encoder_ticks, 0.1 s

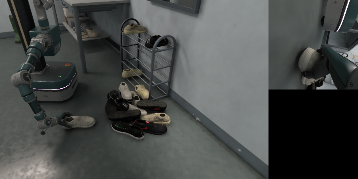R joints -2 75 -60 59 4 70 -36, 300 -463 45, 78 25 -58, -31 95 -1, 68, tips 30 7 126, 22 97 127, 2 84 127, -13 79 123, -29 70 109. Torso joints 51. Base. Camera 790 -1461 1057, -1 82 -57, 100 2 2
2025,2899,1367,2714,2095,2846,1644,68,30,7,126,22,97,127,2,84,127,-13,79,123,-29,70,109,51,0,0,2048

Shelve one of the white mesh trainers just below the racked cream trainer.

2000,2957,1375,2780,2130,2837,1641,52,21,43,121,22,97,127,4,70,126,-12,65,120,-25,61,108,51,0,0,2048
